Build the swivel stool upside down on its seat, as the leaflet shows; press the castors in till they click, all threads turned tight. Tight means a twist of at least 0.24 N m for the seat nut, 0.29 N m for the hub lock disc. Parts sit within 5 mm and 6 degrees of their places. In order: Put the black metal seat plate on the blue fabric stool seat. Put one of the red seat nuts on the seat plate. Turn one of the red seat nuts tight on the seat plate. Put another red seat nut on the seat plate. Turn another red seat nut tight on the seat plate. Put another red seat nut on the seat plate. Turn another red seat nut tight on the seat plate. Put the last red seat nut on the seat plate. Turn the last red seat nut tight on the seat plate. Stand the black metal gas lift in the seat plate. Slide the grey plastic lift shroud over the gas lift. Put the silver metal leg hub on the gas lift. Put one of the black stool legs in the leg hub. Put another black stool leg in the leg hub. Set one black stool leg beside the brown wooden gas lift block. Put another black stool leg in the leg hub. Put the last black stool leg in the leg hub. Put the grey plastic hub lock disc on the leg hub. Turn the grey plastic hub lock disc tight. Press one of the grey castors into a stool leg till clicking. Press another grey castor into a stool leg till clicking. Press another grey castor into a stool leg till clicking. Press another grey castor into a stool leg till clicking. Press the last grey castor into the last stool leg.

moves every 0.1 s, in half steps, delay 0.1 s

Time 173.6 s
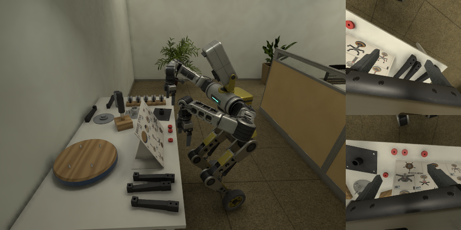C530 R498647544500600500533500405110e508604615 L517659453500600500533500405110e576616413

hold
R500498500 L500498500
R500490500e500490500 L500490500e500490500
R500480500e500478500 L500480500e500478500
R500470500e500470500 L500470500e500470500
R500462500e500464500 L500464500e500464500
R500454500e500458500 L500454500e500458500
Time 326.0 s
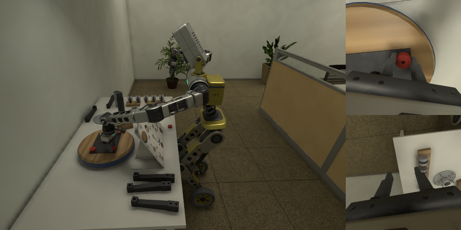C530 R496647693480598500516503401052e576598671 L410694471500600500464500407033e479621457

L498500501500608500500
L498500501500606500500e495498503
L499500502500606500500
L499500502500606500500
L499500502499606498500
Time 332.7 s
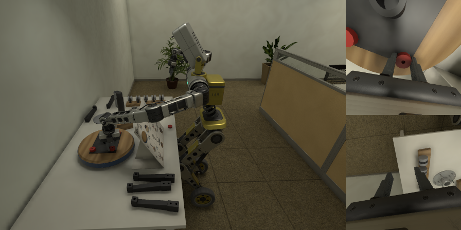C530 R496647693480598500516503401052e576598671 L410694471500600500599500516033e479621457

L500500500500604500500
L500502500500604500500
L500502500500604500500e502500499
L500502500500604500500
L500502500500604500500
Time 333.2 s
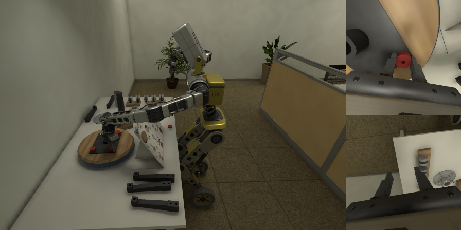C530 R496647693480598500516503401052e576598671 L410694471500600500568500427033e479621457

L500502500500604500500
L500502500500604500500e500498500
L500500500500602500500
L498500501499602498500
L498500501499604498500
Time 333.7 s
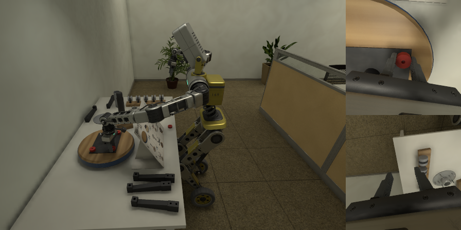C530 R496647693480598500516503401052e576598671 L410694471500600500478500403033e479622457

L498502501500604500500e499500502
L500502500500604500500
L500502500500604500500
L500502500500604500500
L500502500500604500500e498498501
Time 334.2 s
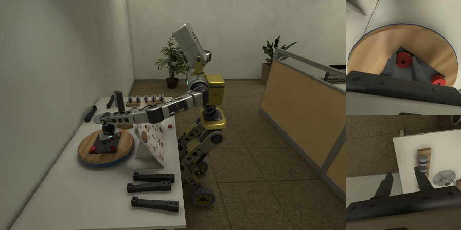C530 R496647693480598500516503401052e576598671 L410694471500600500406500465033e479622457

L501502502500604500500
L501502502500604500500
L501500502500604500500
L501500502500602500500e496498501
L500500500499602498500
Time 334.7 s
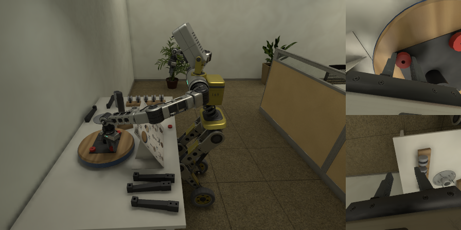C530 R496647693480598500516504401052e576598671 L410694471500600500419500558033e479623457

L500502500500604500500
L500502500500598500500
L500500500500560500500
L500500500500520500500
hold
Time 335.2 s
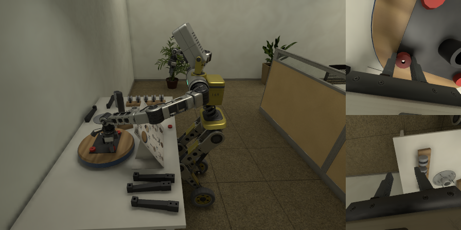C530 R496647693480598500516503401052e576598671 L410694471500600500480500598033e479623457

hold
L500500500500500500512
hold
hold
hold
L500500500500476500500
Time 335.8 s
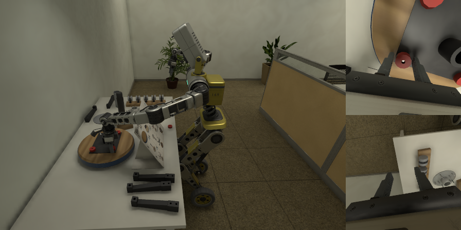C530 R496647693480598500516503401052e576598671 L410694471500600500481500598045e479623457

L500500500500436500500e500494500
L500500500500406500500
L500500500500398500500
L500502500500396500500e497496503
L500500500500396500500
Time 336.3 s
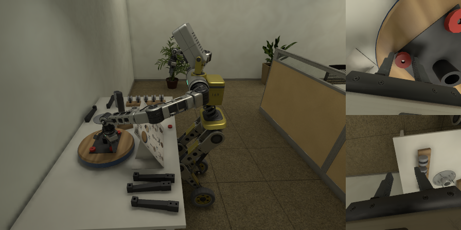C530 R496647693480598500516503401052e576598671 L410695471500600500428500569045e479623457

L500498500500398500500
L500500500500398500500
L500500500500396500500
L500500500500396500500e497494503
L500500500500396500500
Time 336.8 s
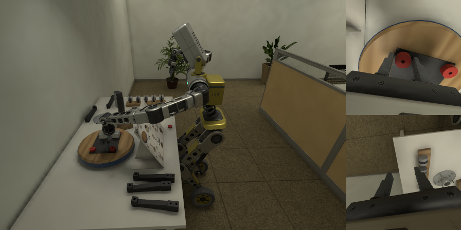C530 R496647693480598500516503401052e576598671 L410694471500600500402500479045e479623457

L500500500500396500500
L502502499500396500500
L500500500500396500500e500498500
L500500500500398500500
L499500502500398500500
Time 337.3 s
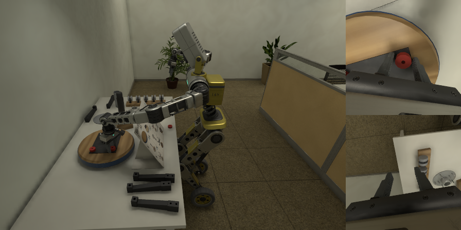C530 R496647693480598500516504401052e576598671 L410695471500600500464500407045e479622457

L501500502500396500500e497496503
L500500500500396500500
L500500500501396502500
L500500500500396500500
L499500498500396500500e500496500
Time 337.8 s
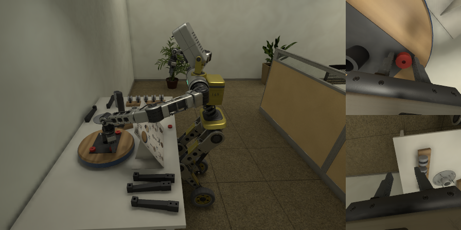C530 R496647693480598500516503401052e576598671 L410695472500600500557500418045e479622457

L500500500500398500500
L500500500500398500500
L500500500500396500500e502496499
L500500500500396500500
L500498500500396500500
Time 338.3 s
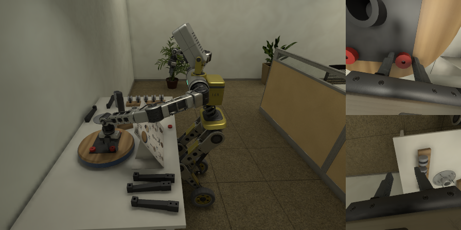C530 R496647693480598500516503401052e576598671 L410695471500600500600500502045e478621457

L500500500500396500500e502496499
L500500500500398500500
L500500500500420500500
L500502500498462501500
L500500500
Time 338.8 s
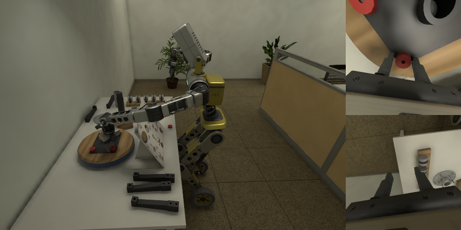C530 R496647693480598500516503401052e576598671 L410695471500600500559500580045e478621457

L500498500500500500500
L500500500
hold
L501500502500500500495
L500500500
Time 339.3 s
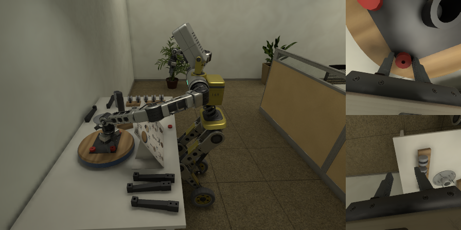C530 R496647693480598500516503401052e576598671 L410695471500600500556500583045e478621457

L499500498500500500495
hold
L501500502500500500495
hold
L500500500500500500495
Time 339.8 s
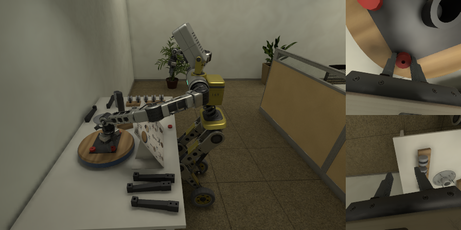C530 R496647693480598500516503401052e576598671 L410695471500600500556500583033e478621457

hold
L500500500500524500500
L500500500500566500500e500498500
L500500500500594500500
L500500500500602500500
L500500500500604500500e498498501
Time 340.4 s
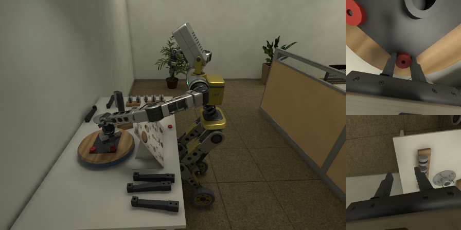C530 R496647693480598500516503401052e576598671 L410695471500600500585500553033e478621457

L500500500500604500500
L500500500500604500500
L500500500500604500500
L500500500500604500500
L500500500500602500500e498500501
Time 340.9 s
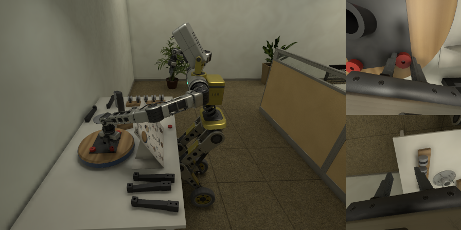C530 R496647693480598500516503401052e576598671 L410695471500600500591500458033e479621457

L500500500500604500500
L500500500499604498500
L500500500499604498500e495498505
L500500500500604500500
L500500500500604500500
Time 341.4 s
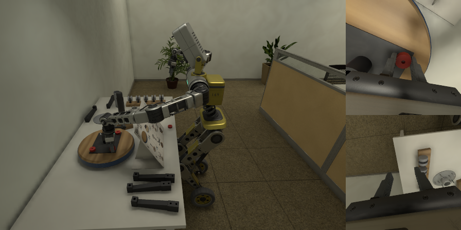C530 R496647693480598500516503401052e576598671 L410695471500600500516500401033e479622457

L500500500499604498500
L500500500499604498500
L500500500500604500500e500496500
L500500500500604500500
L500500500500604500500
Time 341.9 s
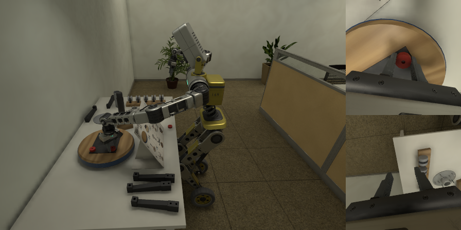C530 R496647693480598500516503401052e576598671 L410695471500600500427500432033e479622457

L500500500500604500500
L500500500500602500500e500498500
L500500500500602500500
L500500500500604500500
L500500500500604500500
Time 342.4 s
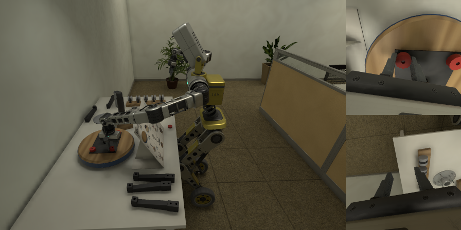C530 R496647693480598500516503401052e576598671 L410695471500600500403500523033e479622457

L500500500500604500500e498498501
L500500500500604500500
L500500500500604500500
L500500500500580500500
L500500500500538500500
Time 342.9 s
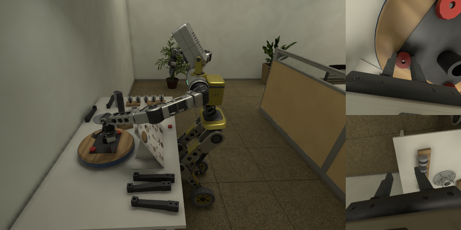C530 R496647693480598500516503401052e576598671 L410695471500600500465500594033e479623457

L500500500500510500500
hold
hold
L500500500500500500512
hold
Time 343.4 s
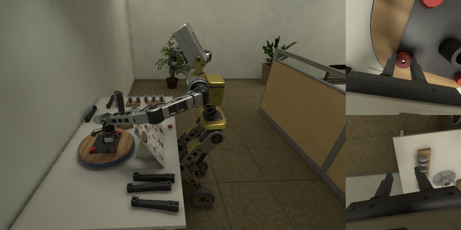C530 R496647693480598500516503401052e576598671 L410695471500600500482500598033e479623457

hold
hold
L500500500500476500500
L500500500500434500500e500494500
L500500500500406500500
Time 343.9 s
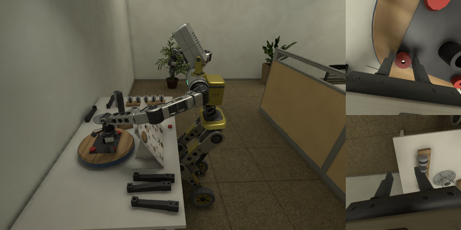C530 R496647693480598500516503401052e576598671 L410695471500600500468500595045e479623457

L501498502500398500500
L501500502500398500500
L500500500500398500500e500496500
L499500498500396500500
L500500500500396500500
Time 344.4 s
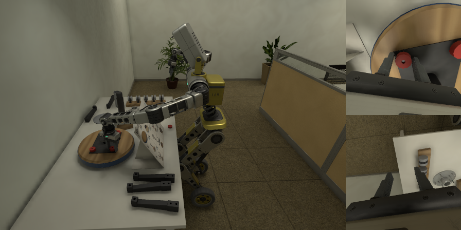C530 R496647693480598500516503401052e576598671 L410695471500600500404500528045e479623457

L500502500500396500500e499496502
L500500500500396500500
L500498500500396500500
L500502500500398500500
L500500500500398500500e500496500
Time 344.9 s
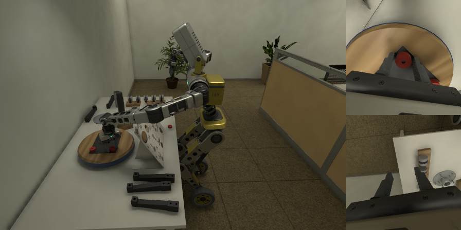C530 R496647693480598500516503401052e576598671 L410695471500600500424500435045e479622457

L500500500500396500500
L500498500500396500500
L500500500500396500500
L500500500500396500500e500498500
L500500500500396500500
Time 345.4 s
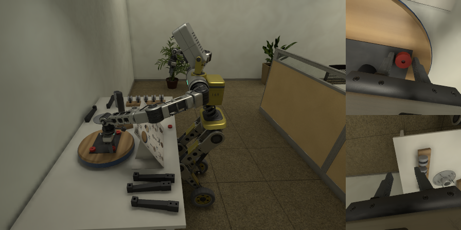C530 R496647693480598500516503401052e576598671 L410695471500600500511500401045e479622457

L500500500500398500500e497494503
L500500500500398500500
L500500500501396502500
L500502500500396500500
L500500500500396500500e500498500
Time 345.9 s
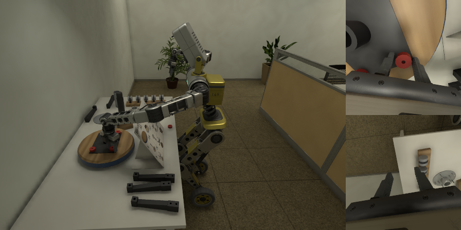C530 R496647693480598500516503401052e576598671 L410695471500600500589500454045e479621457

L501500502500396500500
L500498500500396500500
L500500500500398500500e502496499
L500500500500398500500
L500500500500396500500
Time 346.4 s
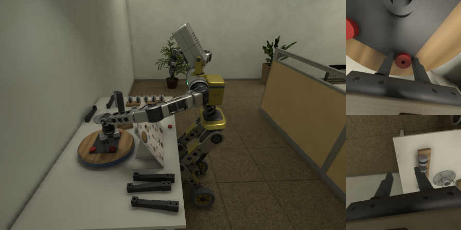C530 R496647693480598500516503401052e576598671 L410695471500600500588500548045e479621457

L500500500500420500500e502496499
L500500500500462500500
hold
hold
hold
L500500500498500501495
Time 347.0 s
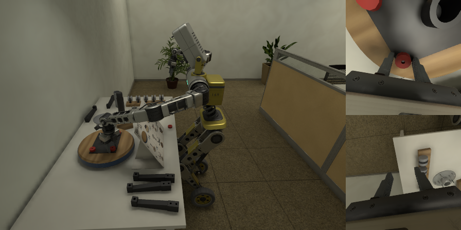C530 R496647693480598500516503401052e576598671 L410695471500600500557500582045e478621457

hold
L500500500500500500495
hold
L500500500500500500495
hold
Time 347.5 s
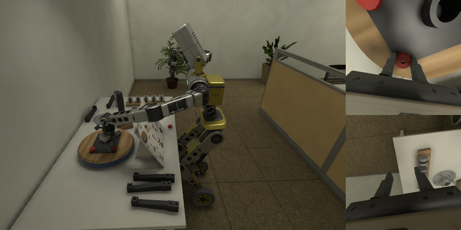C530 R496647693480598500516503401052e576598671 L410695471500600500557500583033e478621457

L500500500500500500495
hold
L500500500500522500500
L500500500500564500500
L500500500500592500500e498498501
L500500500500600500500
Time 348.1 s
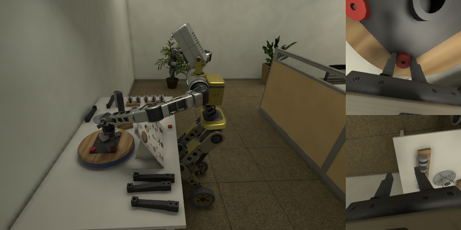C530 R496647693480598500516503401052e576598671 L410695471500600500579500561033e478621457

L500500500500600500500
L500500500500600500500
L500500500500600500500
L500500500499600498500e501500502
L500500500499602498500
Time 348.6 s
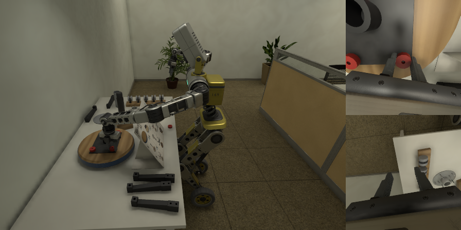C530 R496647693480598500516503401052e576598671 L410695471500600500596500471033e479622457

L500500500499602498500
L500500500499600498500e497498505
L500500500499600498500
L500500500499600498500
L498500501499600498500
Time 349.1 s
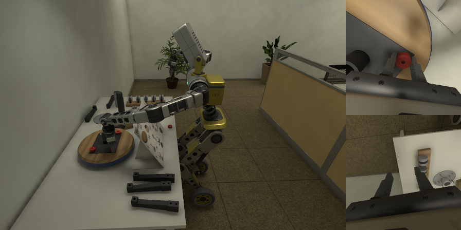C530 R496647693480598500516503401052e576598671 L410695471500600500532500405033e479622457

L498500501500602500500e499500502
L498500501500602500500
L498500501500600500500
L498500501500600500500e499496502
L498500501500602500500
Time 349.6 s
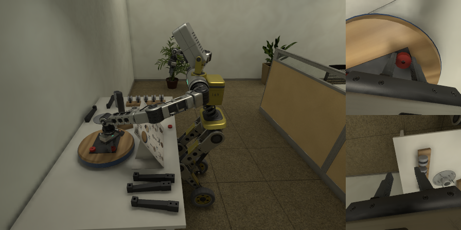C530 R496647693480598500516503401052e576598671 L410695471500600500441500419033e479623457

L498500501500602500500
L499500502500600500500
L499500502500600500500
L499500502500600500500e502500499
L501500502500602500500
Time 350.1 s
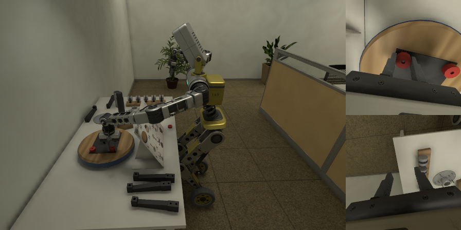C530 R496647693480598500516504401052e576598671 L410695471500600500400500501033e479623457

L501500502500602500500
L501500502500600500500e500498500
L501500502500578500500
L501500502500540500500
hold
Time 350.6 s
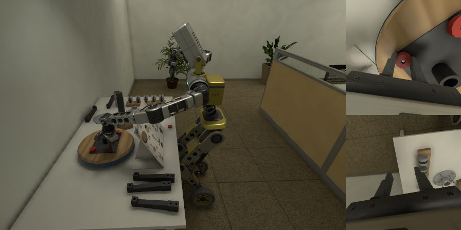C530 R496647693480598500516503401052e576598671 L410695471500600500431500573033e479623457

L500500500500506500500
hold
hold
L500500500500504500519
hold
hold
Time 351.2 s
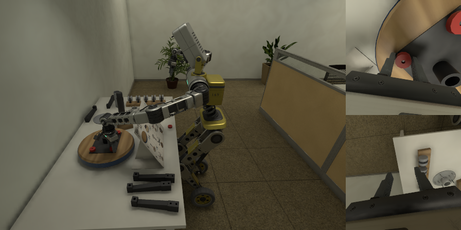C530 R496647693480598500516503401052e576598671 L410695471500600500433500574051e479623457

hold
hold
hold
R489512457499474498500 L502466499
R475524416501450496500 L507434502501500502500
R472526404501444496500 L531430508500500506500
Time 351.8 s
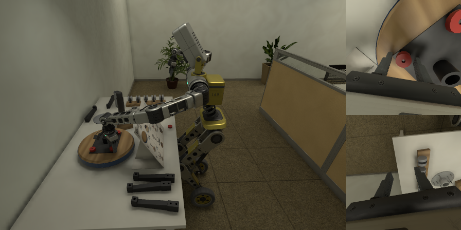C530 R495648690480598498524503403052e575598671 L410692471500600500434500575052e479622456

R475524407501444496500e475514515 L557448514501500510500e550462431
R477524405501442498500e467516517 L549468512
R474526403501442498500e456518520 L522490504501500502500
R472528402501442498500
R474528401501440498500 L500502500
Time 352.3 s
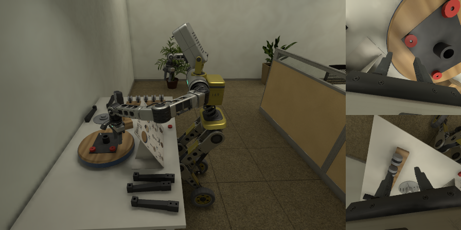C530 R488655663487599491571503430052e567601676 L420680474494600500434496575052e488614444

R480528402503440497500
R484528403503442497500
R488526402503442497500
R492528401501440498500
R496528400502440499500
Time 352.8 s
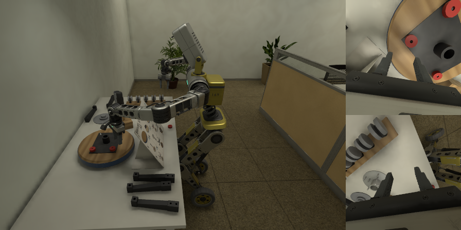C530 R483663636496599489598502479052e546609681 L420680474494600500434496575052e488614444

R500528401504442501500
R507528401504442501500e392550477
R510528400504440499500e390548467
R515528401504440501500
R519528402502442501500
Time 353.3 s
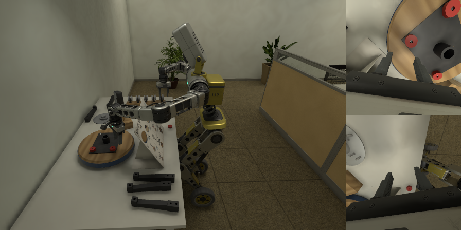C530 R484670608502600492593501536052e517623676 L420680474494600500434496575052e488614444

R524526403502442501500
R526526404502440501500
R526526404503440503500
R528526403503442503500e419526398
R528526402501442504500e425506392
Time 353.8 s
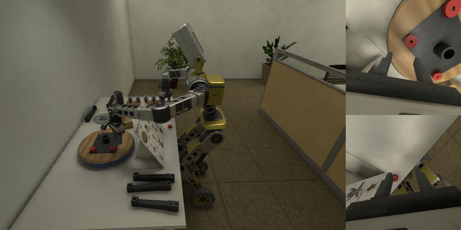C530 R490678582503600498559500581052e489637654 L420680474494600500434496575052e488614444

R526528404501442504500e439506388
R522542420501448502500e463518408
R517558440501458502500
R510544466498474501500
R503516489
